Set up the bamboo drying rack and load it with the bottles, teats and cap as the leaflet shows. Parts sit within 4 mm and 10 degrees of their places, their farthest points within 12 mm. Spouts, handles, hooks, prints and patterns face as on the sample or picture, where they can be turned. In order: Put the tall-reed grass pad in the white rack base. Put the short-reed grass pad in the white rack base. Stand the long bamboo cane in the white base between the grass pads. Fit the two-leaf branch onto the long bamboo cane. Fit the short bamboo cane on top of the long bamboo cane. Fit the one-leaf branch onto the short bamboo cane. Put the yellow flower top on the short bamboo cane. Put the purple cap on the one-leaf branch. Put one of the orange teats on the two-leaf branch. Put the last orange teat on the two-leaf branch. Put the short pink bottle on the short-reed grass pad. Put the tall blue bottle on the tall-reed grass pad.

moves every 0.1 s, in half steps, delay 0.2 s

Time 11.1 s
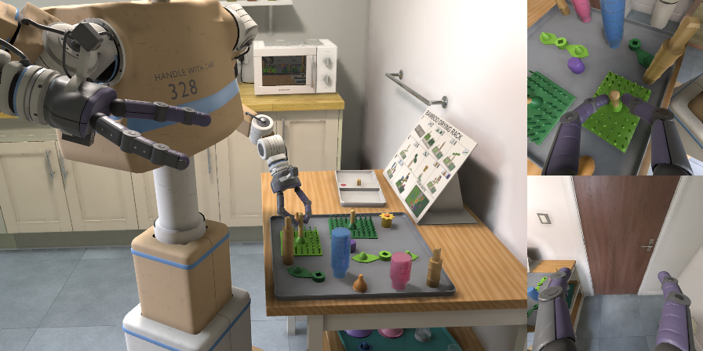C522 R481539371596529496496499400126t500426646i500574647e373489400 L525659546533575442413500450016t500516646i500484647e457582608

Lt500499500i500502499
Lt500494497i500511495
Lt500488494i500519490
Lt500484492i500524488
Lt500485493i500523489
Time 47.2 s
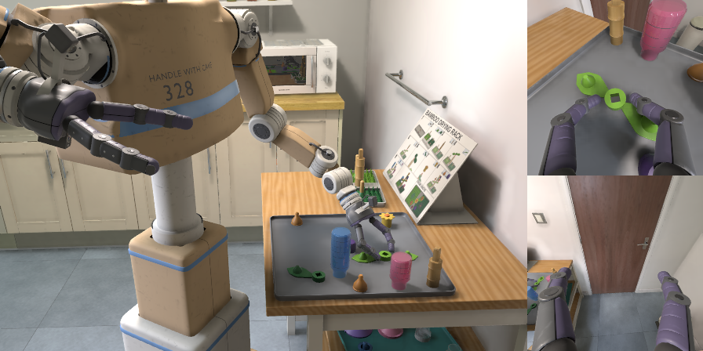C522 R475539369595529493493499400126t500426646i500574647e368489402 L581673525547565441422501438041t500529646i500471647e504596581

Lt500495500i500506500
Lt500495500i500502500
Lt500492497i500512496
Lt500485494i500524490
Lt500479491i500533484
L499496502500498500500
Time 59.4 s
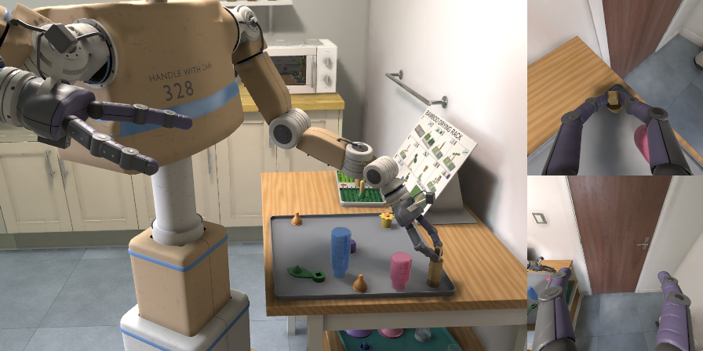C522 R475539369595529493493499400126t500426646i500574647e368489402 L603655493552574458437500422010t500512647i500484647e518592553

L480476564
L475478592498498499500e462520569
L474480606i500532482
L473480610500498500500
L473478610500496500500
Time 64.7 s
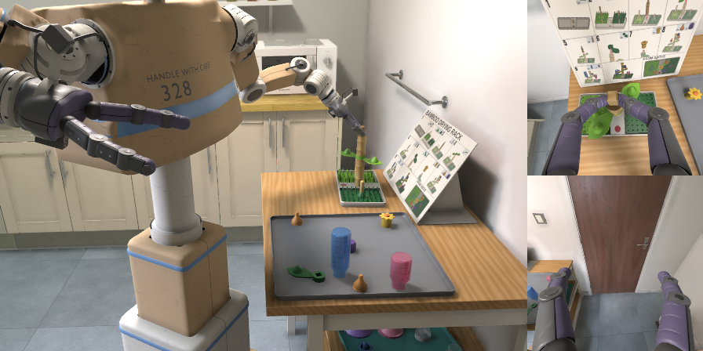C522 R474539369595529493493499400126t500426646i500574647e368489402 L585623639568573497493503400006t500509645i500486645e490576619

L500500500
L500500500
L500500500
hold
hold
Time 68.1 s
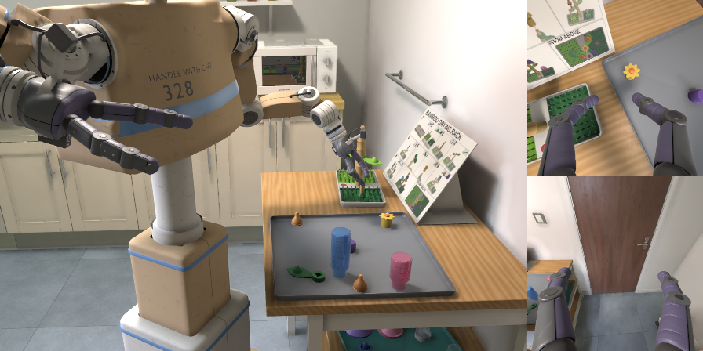C522 R475539369595529493493499400126t500426646i500574647e368489402 L578646586551583478460500408049t500533646i500467647e487590602

L500518490
L498504499
hold
hold
hold
hold
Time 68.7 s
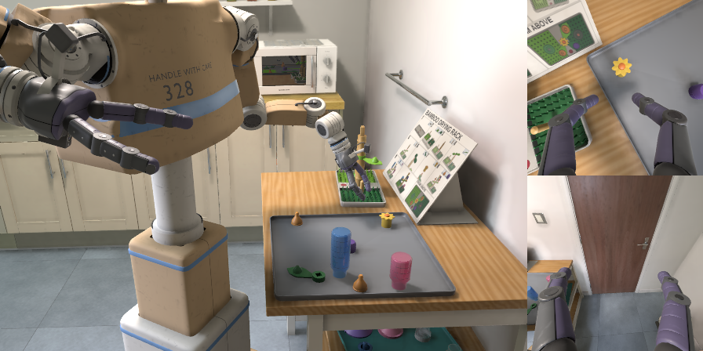C522 R475539369595529493493499400126t500426646i500574647e368489402 L578654582546586477455500410049t500533646i500467647e491592599

L499498504
hold
hold
hold
B501496500
B502485500
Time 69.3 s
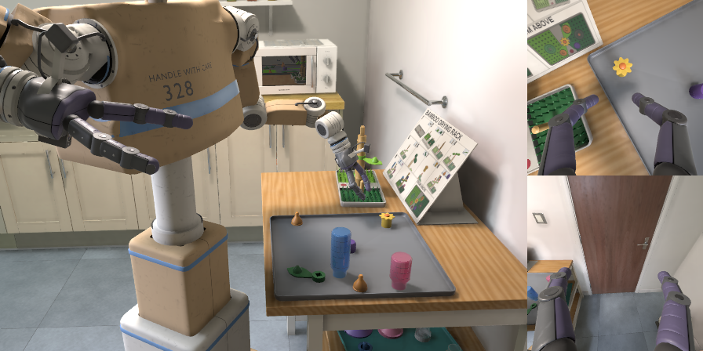C522 R475539369595529493493499400126t500426646i500574647e368489402 L578654582546586477455500410049t500533646i500467647e491592599

B504469499
B506456499
B507448499
B507448499
L501500503 B506452499
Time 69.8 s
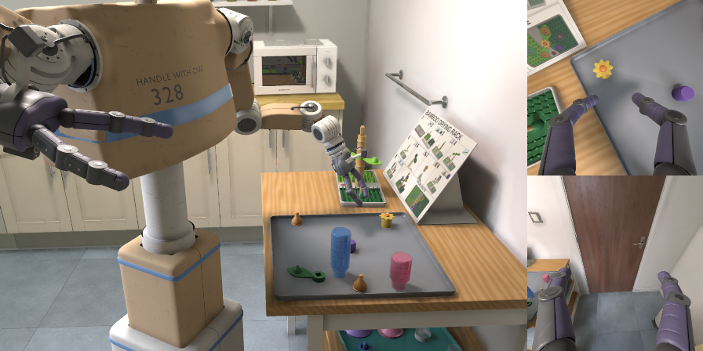C522 R471539359595529492492499400126t500426646i500574647e364490391 L574654572546586477455500411049t500533646i500467647e486592588

B504464500
B503479500
hold
hold
hold
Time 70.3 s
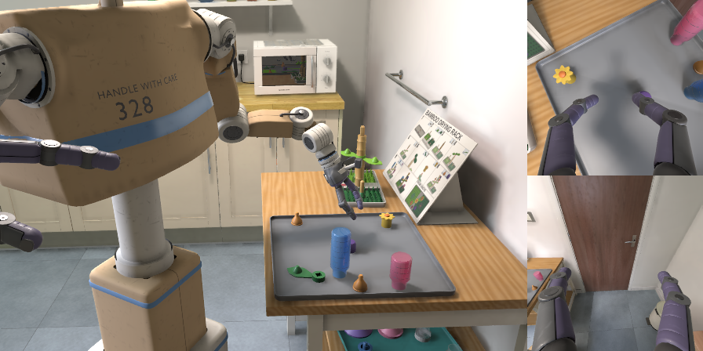C522 R462540337595529493492500400126t500426646i500574647e355489372 L566653550547586477455501411049t500533646i500467647e479592568

hold
hold
R497498498 L486490493502496504500
L473490486504492508500
L456498465505488513500
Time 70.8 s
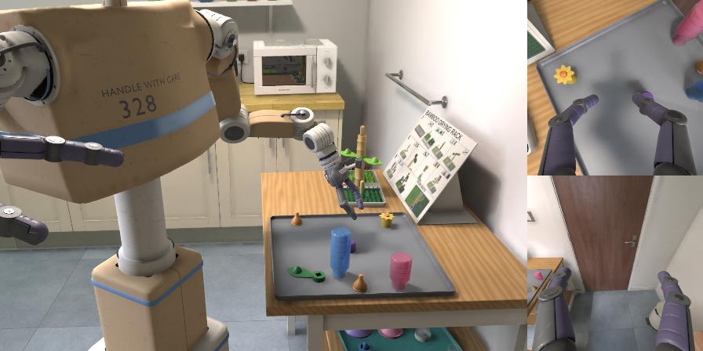C522 R462539338595529492492499400126t500426646i500574647e355489371 L566653550546586477455500410049t500533646i500467647e479592568

L439512444506484519500
L431518431506484519500
L432520426505486513500
L428520424
R498498503 L428518424500498500500e429494495
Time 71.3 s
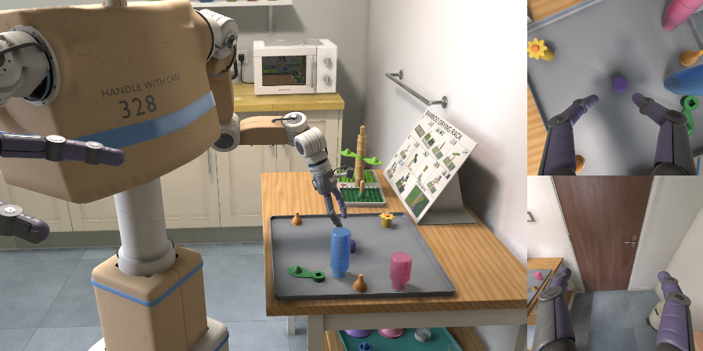C522 R462539338595529492492499400126t500426646i500574647e355489371 L552656538536592487467500406049t500533646i500467647e473595561

L427516423497506491500e425476528
L431514424491512482500
L440512432488516475500
L456508443489518470500
L470510452489520470500
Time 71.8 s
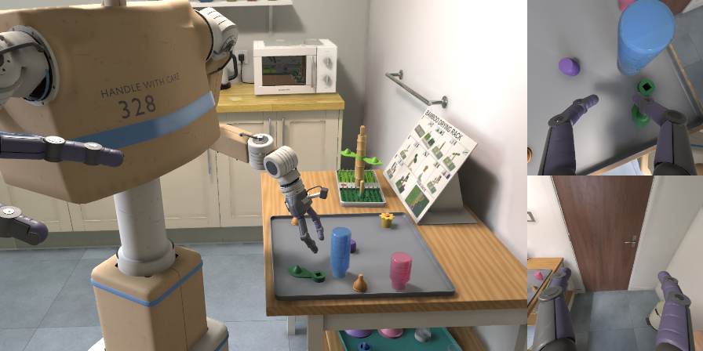C522 R462539338595529492492499400126t500426646i500574647e355489371 L533660517541589483464499407049t500533646i500467647e455593561

L482510459488518472500
L493512468489514478500
L501512481491510484500
L503508492
hold
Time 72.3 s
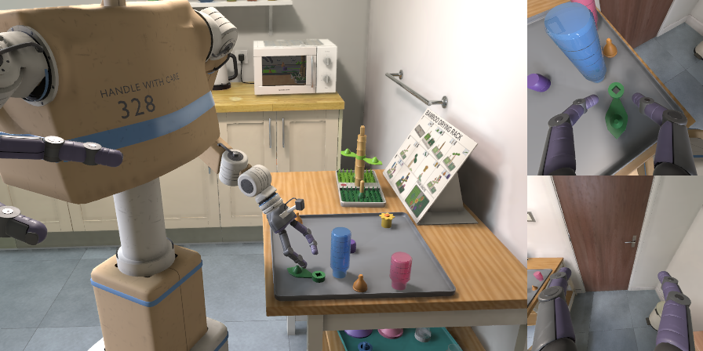C522 R462539338595529492492499400126t500426646i500574647e355489371 L527663505557576468450500413049t500533646i500467647e446590561

hold
hold
L508512498
L517526497
L519532496
L519530494t500495500i500505500
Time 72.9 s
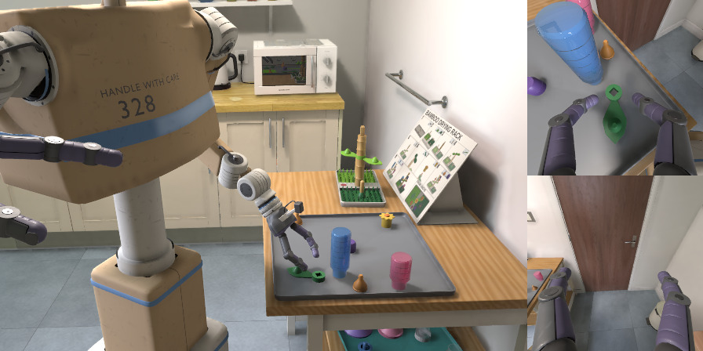C522 R462539338595529492492499400126t500426646i500574647e355489371 L528665503558574466449500414049t500533646i500467647e447591560

L516528494
L513524495t500495500i500505500
Lt500495500i500506500
L502502501t500495500i500506500
Lt500495500i500506500
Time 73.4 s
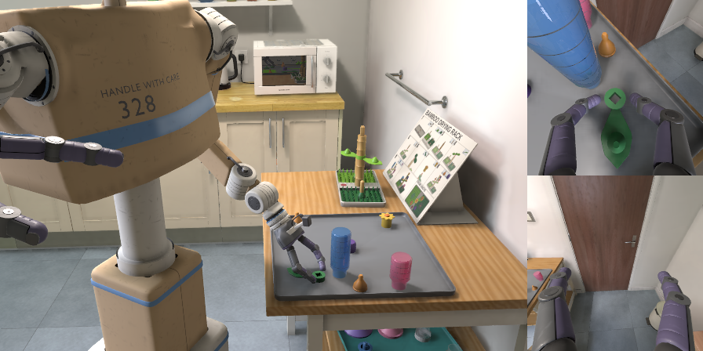C522 R462539338595529492492499400126t500426646i500574647e355489371 L533673502558574466449500414041t500529646i500471647e452594556

Lt500495500i500506500
Lt500499500i500501500
Lt500492497i500513496
Lt500484494i500524490
Lt500478491i500532485
L501496503e504498508
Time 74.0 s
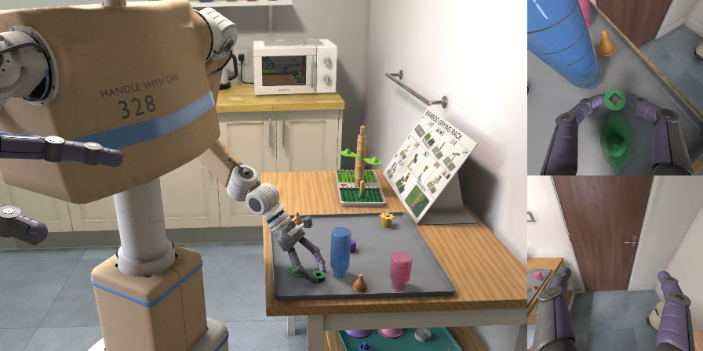C522 R462539338595529492492499400126t500426646i500574647e355489371 L533674501558574466449500414030t500523646i500477647e453594556

L498486513500496500500t500478491i500531486
L500474529500490500500t500481493i500528489
L505464557498480499500t500488496i500519494
L512460581500470500500t500491497i500515495
L522460595500466500500i500515495
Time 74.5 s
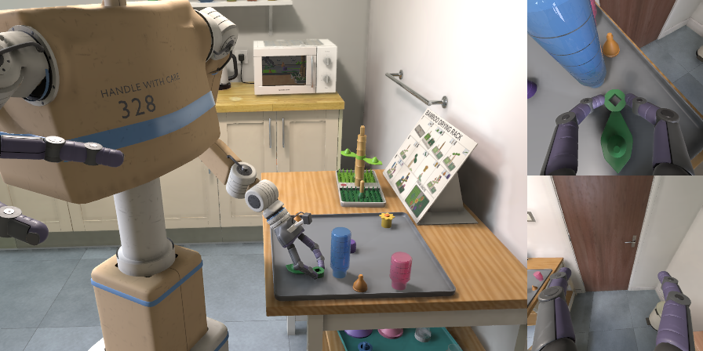C522 R462539338595529492492499400126t500426646i500574647e355489371 L533671504559574468452500412026t500522646i500479646e451593558

L530462598500464500500t500488496i500518493
L539462599500464500500t500489497i500516495
L544464595500466500500e506494519
L548464593500466500500t500490497i500515495e515496520
L551464591500466500500e520500516
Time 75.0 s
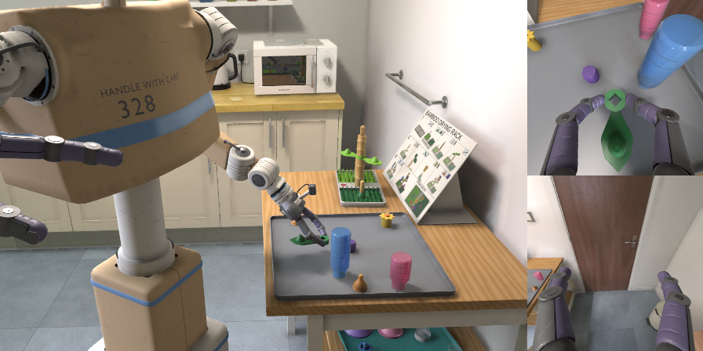C522 R462539338595529492492499400126t500426646i500574647e355489371 L540661528565574487480500402027t500522646i500478646e446589563

L553460592501468498500e526502515
L553460590501468498500e529502518
L554458591500470500500
L552458587500472500500
L551456591502472501500
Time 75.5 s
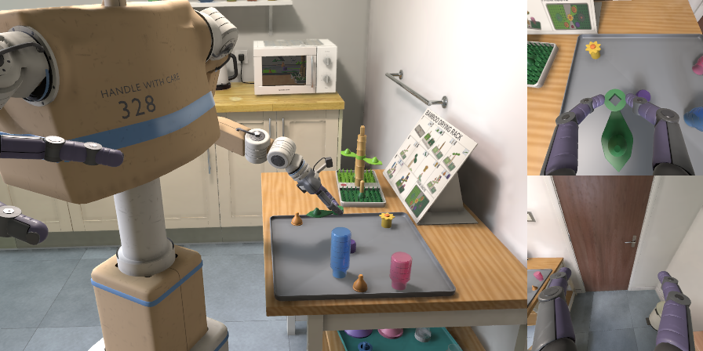C522 R462539338595529492492499400126t500426646i500574647e355489372 L553651553567574507511500401028t500523646i500478646e452588569

L550454590502474501500
L550452590500474500500e551500513
L546454588500476500500e554498513
L546450592500478500500e558498511
L543450590500480500500e560504498
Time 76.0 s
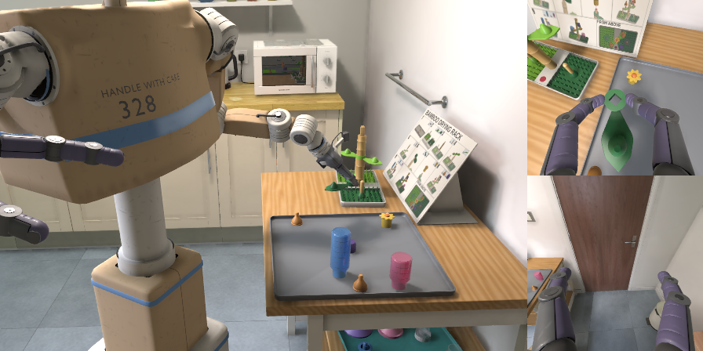C522 R462539338595529492492499400126t500426646i500574647e355489372 L566641575563574522532500405028t500523646i500478646e464589572

L538448589500480500500e563506490
L534450589502482501500t500488496i500516494
L532448595502482501500t500490497i500515495
L528446597500484500500t500487496i500518494
L524448596500486500500t500485495i500521492
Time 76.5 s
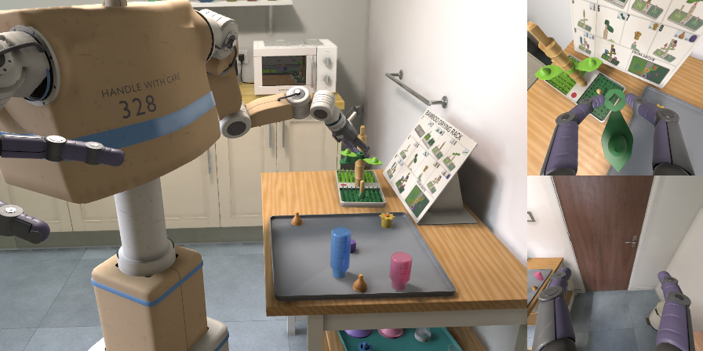C522 R462539338595529492492499400126t500426646i500574647e355489371 L578626602557574534552500414028t500523646i500478646e480589573

L519450596500488500500t500483494i500524491e547454537
L515452598500488500500t500481493i500527489
L510458592503490499500t500479492i500530487
L503478570503494499500t500478491i500531486
L500494546501496498500
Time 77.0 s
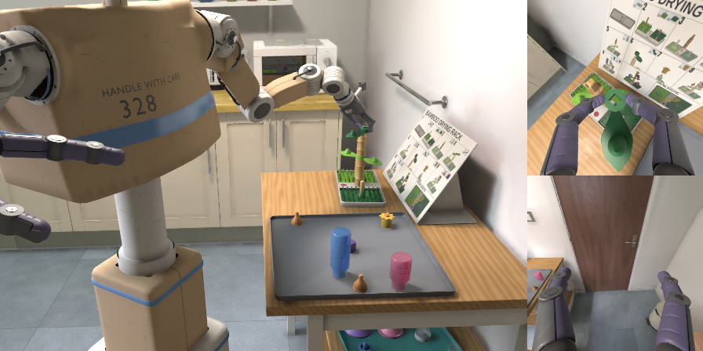C522 R462539338595529492492499400126t500426646i500574647e355489371 L585614628552575541562499422027t500522646i500478646e495579580

L497500522t500479491
Lt500485494i500524491
Lt500491497i500515495
hold
hold
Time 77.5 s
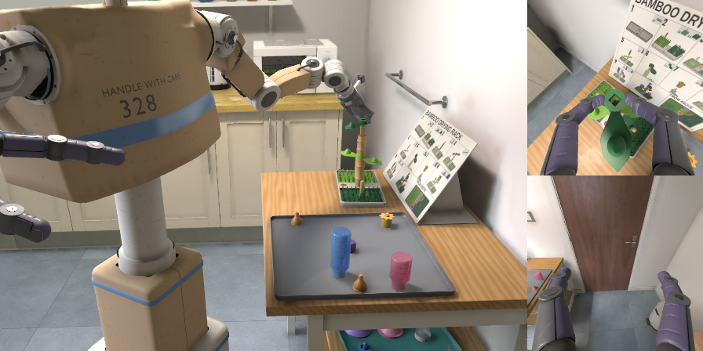C522 R462539338595529492492499400126t500426646i500574647e355489371 L586612639551574543565499424026t500522646i500478646e498573584

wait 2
L497498498
hold
L497496498
hold
L498496499
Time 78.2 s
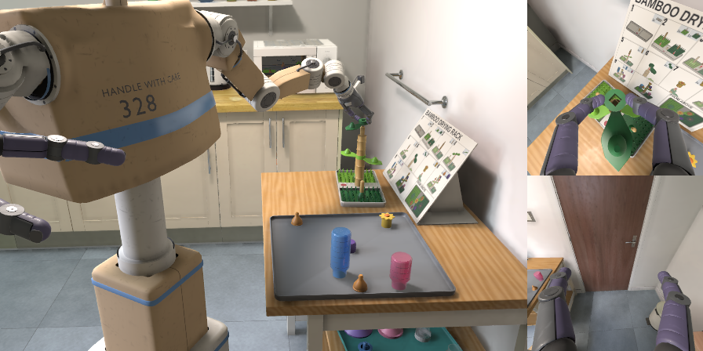C522 R462539338595529492492499400126t500426646i500574647e355489371 L586612639551574543565500424027t500522646i500478646e498573584

L497498501498500503500
L497502501494500505500
L494510501494502505500
L496520499
L497526501499500502500
L497528501
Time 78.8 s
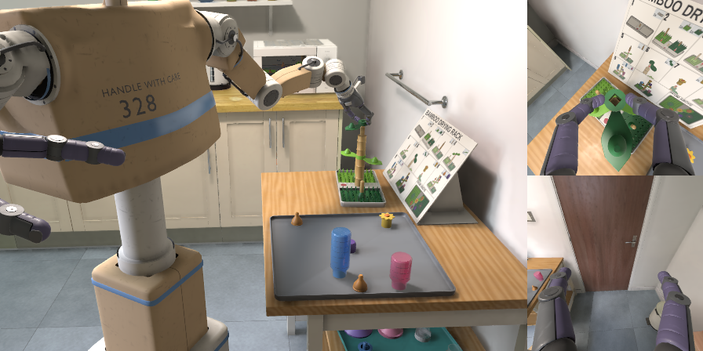C522 R462539338595529492492499400126t500426646i500574647e355489371 L585613639549577540564499423027t500522646i500478646e500572584

L497526501
L498522499
L497516498
hold
hold
